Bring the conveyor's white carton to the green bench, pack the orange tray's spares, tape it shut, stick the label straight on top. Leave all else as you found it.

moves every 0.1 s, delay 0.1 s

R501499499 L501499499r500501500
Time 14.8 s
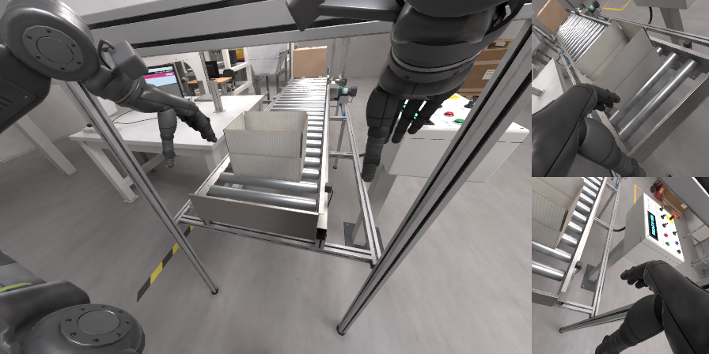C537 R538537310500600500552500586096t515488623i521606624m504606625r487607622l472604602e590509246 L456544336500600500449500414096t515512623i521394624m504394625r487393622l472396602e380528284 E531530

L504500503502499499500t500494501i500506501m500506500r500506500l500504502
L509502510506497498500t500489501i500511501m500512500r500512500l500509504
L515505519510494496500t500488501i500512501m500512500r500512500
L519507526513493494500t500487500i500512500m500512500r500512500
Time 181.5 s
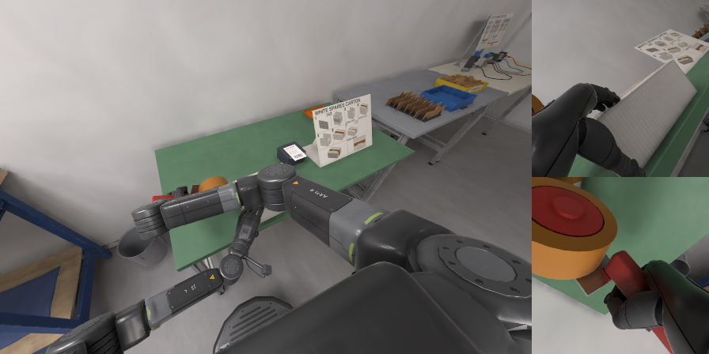C547 R424620349468504595504600498000t535560591i519532578m507531576r492527574l481529571e508586321 L494655338522567570480574436096t515513623i521395624m504394625r488393622l472396602e415620246 E476547

R503501500
R504504501 Lm501506501
R504509501
R504512502500500498500
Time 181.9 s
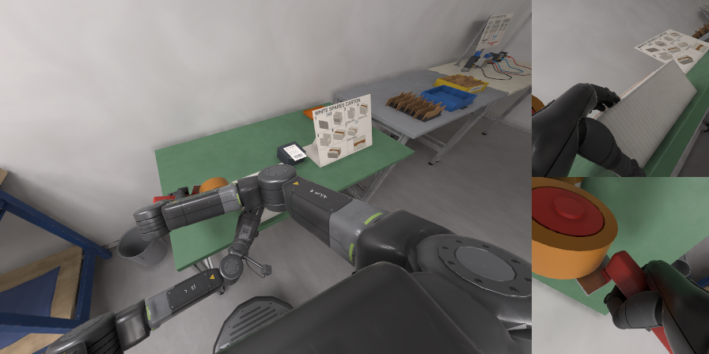C547 R425622349468504595504600498000t535559592i519532578m507531576r492527574l481529571e509586321 L494655338522567570480574435096t515513623i521395624m504394625r488393622l472396602e415620246 E476547

R506508503498500501500t500502498
R509500505496500505500
R514486507493499510500l500500495 Lm500506501
R518476509491499514500t499501499
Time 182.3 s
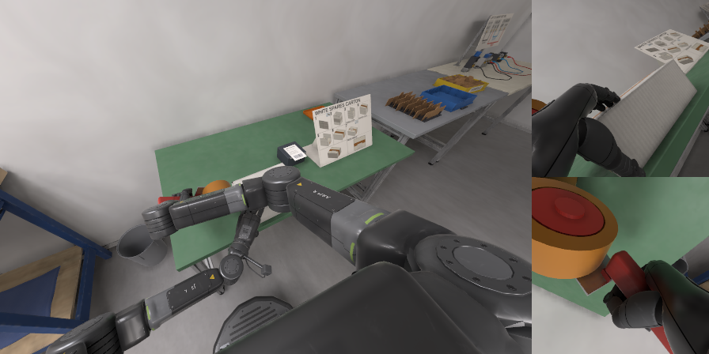C547 R427624350469505595498600494000t536560591i519532578m507531576r492527574l481529571e512588322 L494655338522568570480574435096t515513623i521395624m505394625r488393622l472396602e415620246 E476547

R521470511491500516500t498501499
R523471512491500516500l501500494
R525474513490500517500
R526476514490500516500
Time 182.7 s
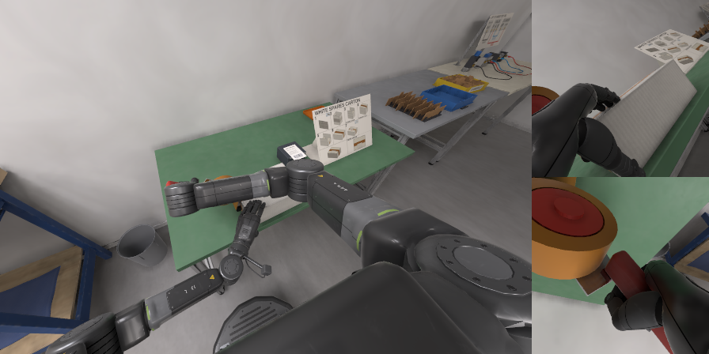C547 R435614354466510594475595481000t535560591i519532578m507531576r492527573l481529570e526587329 L494655338522567570480574435096t515513623i521395624m504394625r488393622l472396602e415620246 E476547

R524480512492500514500
R519484509494500511500
R511491505
R504495502
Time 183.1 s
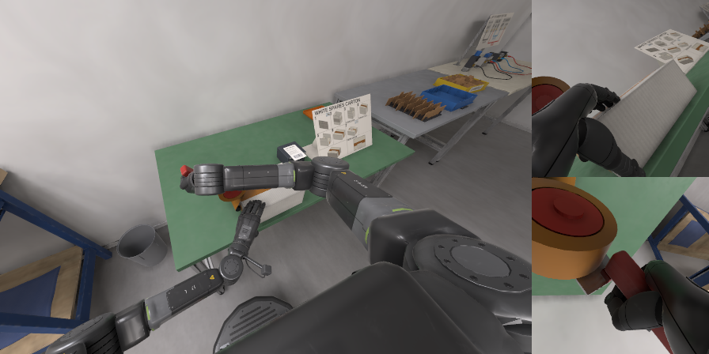C547 R443608359464513592457586471000t535560591i519532578m507531576r492527573l481529570e541588332 L494655338522567570480574436096t515513623i521395624m504394625r488393622l472396602e414620246 E476547

Lm500506502
R499498500500500499500
hold
hold
R503498500499500499500
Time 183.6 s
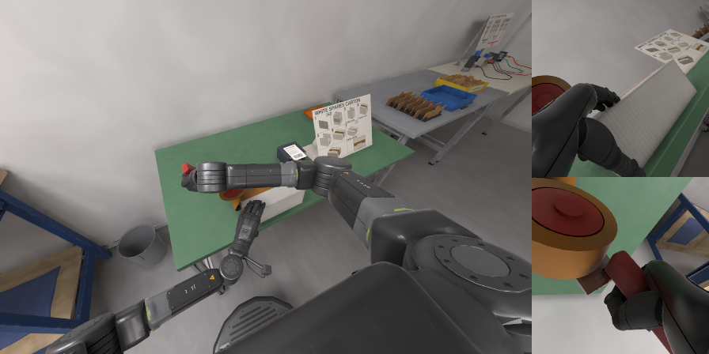C547 R443607359464513592457586471000t535559591i519532578m507531576r492527573l481529570e543588332 L494655338522567570480574436096t515513623i521395624m504393626r488393622l472396602e415620246 E476547

R506498502499500500500
R508497503499500501500 Lm500507501
R508497504
R508497504499500500500
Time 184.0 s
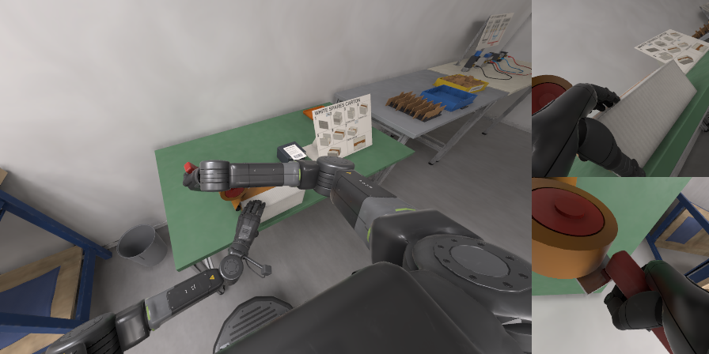C547 R445607360464513592455584471000t535559591i519532578m507531576r492527573l481529570e545588332 L494655338522567570480574436096t515513623i521395624m504393626r488393622l472396602e415620246 E476547

R507498504
R505498503
hold
Lm501506500
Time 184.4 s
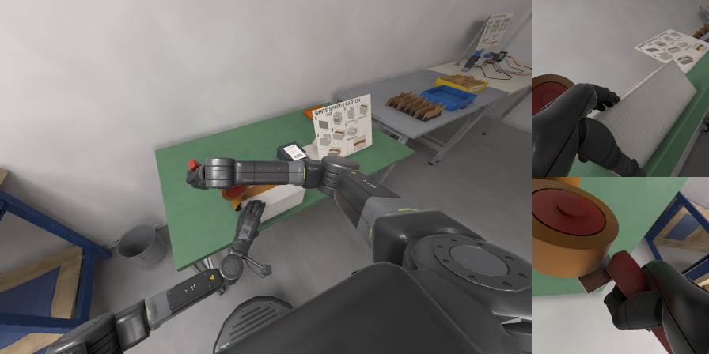C547 R447606361464514592453583469000t535559591i519532578m507531576r492527573l481529570e548588332 L494655338522567570480574436096t515513623i521395624m504394626r488393622l472396602e415620246 E476547

hold
hold
R494499496
R486498492 L499506498m500506501
R476491487501499497500
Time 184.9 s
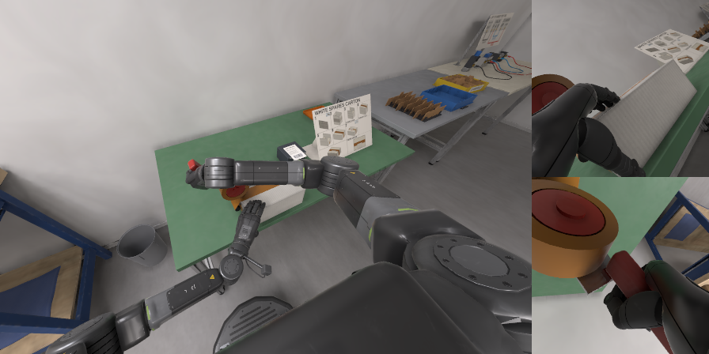C547 R445606360464514592454583470000t535559592i519532578m507531576r492527573l481529570e545588332 L494655338522568570480574435096t515513623i521395624m504394625r488393622l472396602e414620246 E476547

R473482485501499497500t500502498 L499505498
R478466486500499499500r500501496 L500498496
R488454491 L499491492m501506502
R497444496499500501500t498501499 L487485483493499501500e477489497
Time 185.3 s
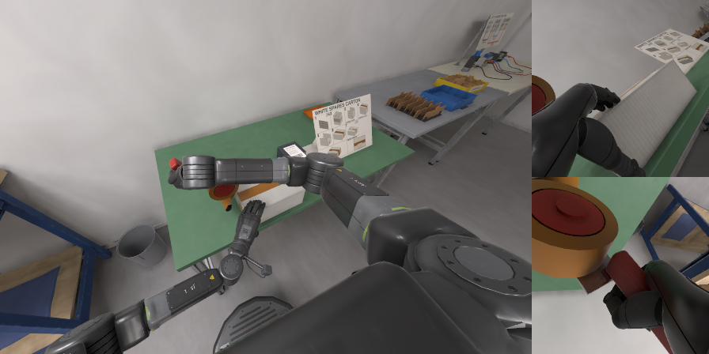C547 R437598356463513592454584470000t536560591i519532578m507531576r492527573l481529570e537585332 L494654337522568570480573435096t515513623i520398625m504396625r488393622l472396602e415620246 E476547

R504443500498500502500 L473483475488498501500i500509502m500501501e463481493
R518449508497501504500t497501499 L460484469484498501500m500496499e453474490
R532457517496503505500 L455488467482498501500i501493499m499495499e453471486
R542462523496504506500 L452491466482497501500i501487497m500496499e453467484
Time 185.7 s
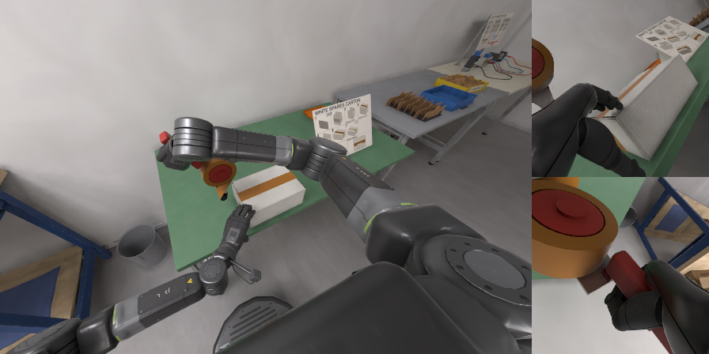C547 R441578357463514592450581468000t535559591i519532578m507531576r492527573l481529570e536576335 L483649327520578559481562424095t515513623i520408627m504397626r488393622l472396602e403614243 E476547

R545463524496503507500 L453491467482497501500i501488497e455463483
R547466525496503507500 L452488469481497501500m500499500e457458484
R548470525496503507500 L452483473481497501500e461453486
R549480526496503505500 L454474483486494505500i500499500e469455492
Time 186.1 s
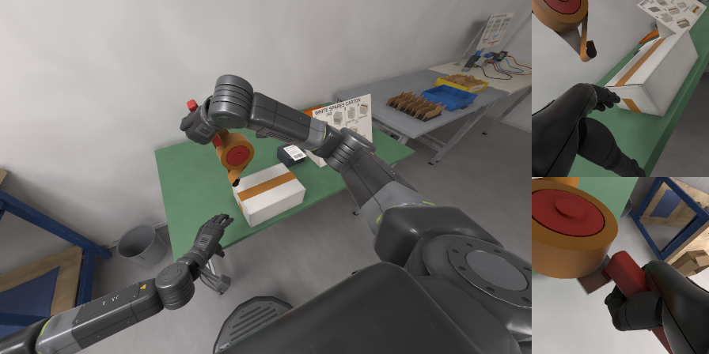C547 R458565367466516593441573466000t535559591i519532578m507531576r492527573l481529570e552572337 L464646314517591538484541410096t515513623i521395624m504394626r488393622l472396602e385600236 E476547

R551489528497503504500 L457465493492492510500e477460498
R553495530497502504500 L461458502496491514500e484465506
R553497529497502504500 L464455508498491515500e489467511
R554497529497502504500 L466453511498491515500
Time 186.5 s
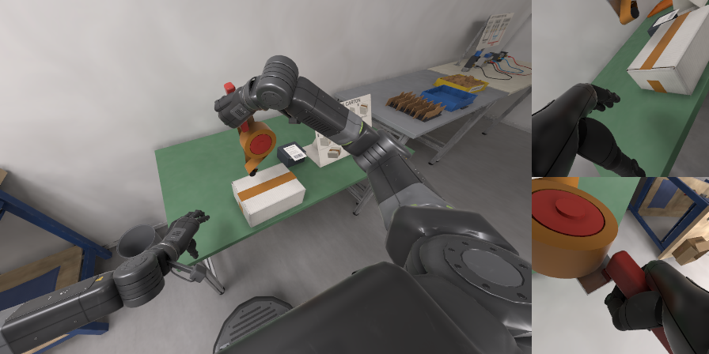C547 R481561380468517593434566465000t535559592i519532578m507531576r492527573l481529570e575571333 L445630312499595530490529405096t515513623i521394624m504394626r488393622l472396602e374582235 E476547

R553497528497502504500 L465452512498491515500
R553497529497502504500 L465452511498491514500
R552497528497502503500 L465453511498491514500
R553497529498503503500 L465453510498491514500e497468511
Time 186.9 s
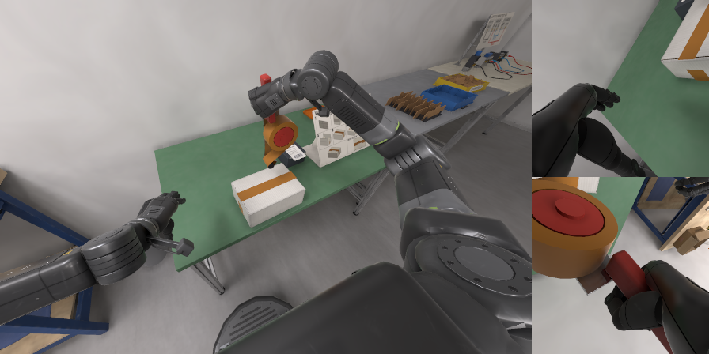C547 R498560390469518593429561464000t535559592i519532578m507531576r492527573l481529570e588571328 L432615316480594526496526404096t515513623i521394624m504394626r488393622l472396602e372573239 E476547

R552497528498502504500 L464455509499491514500e497467508
R552498528497502504500 L462457505500492509500e495472495
R552497528497502504500 L460459500501492503500e490479479
R552497527497502503500 L458462493503494493500e486483458
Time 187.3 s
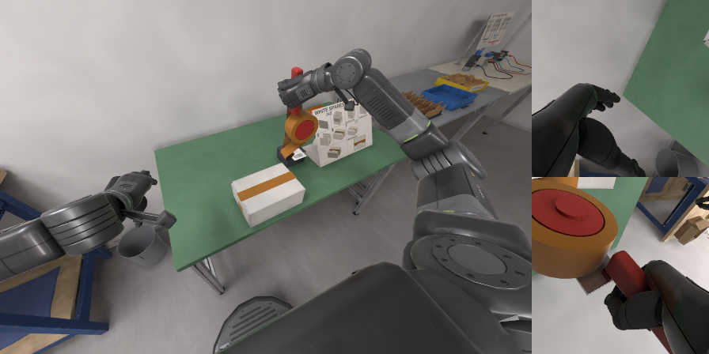C547 R519560402470520593425555464000t535559592i519532578m507531576r492527573l481529570e599569320 L417597319464591522503524403096t515513623i521394624m504394626r488393622l472396602e370561240 E476547

R550496526497502504500 L455465488505495486500e487486445
R544497523497502503500 L453467484507495482500e488489434
R534497517498502502500t500502498 L455468484507495481500e494490439
R520498510 L461473486506496483500
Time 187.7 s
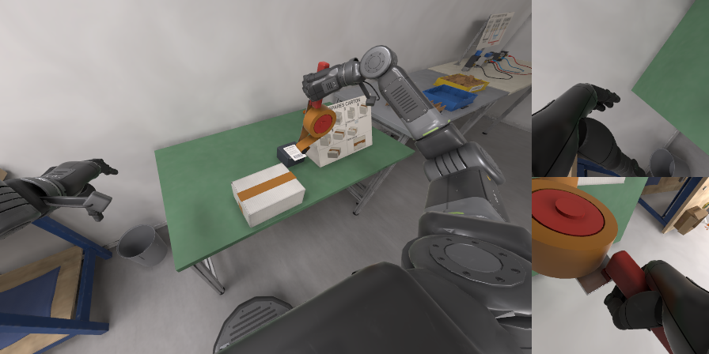C547 R539560413471521593421550464000t535559592i519532578m507531576r492527573l481529570e604567317 L399583315482595526517530406096t515513623i521394624m504394626r488393622l472396602e365554215 E476547

Rt501502498 L469478489505497487500
L482487493503498493500
Rt499501498 L492495496501499497500
Rt498501499 L499499499
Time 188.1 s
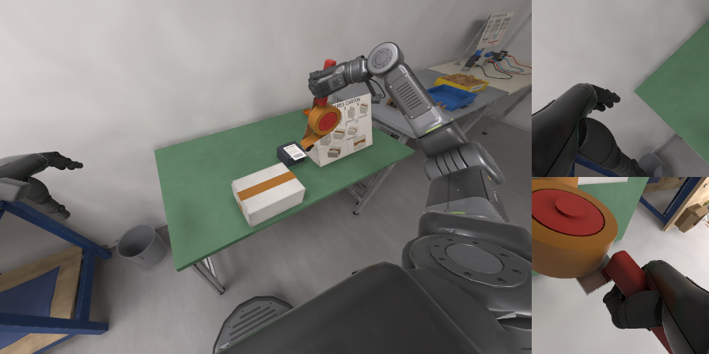C547 R542559414471521594420549465000t536560591i519532578m507531576r492527573l481529570e604567317 L391577312492595530523531408096t515513623i521394624m504394626r488393622l472396602e365552205 E476547

R500498499499500500500
R500498498
hold
hold
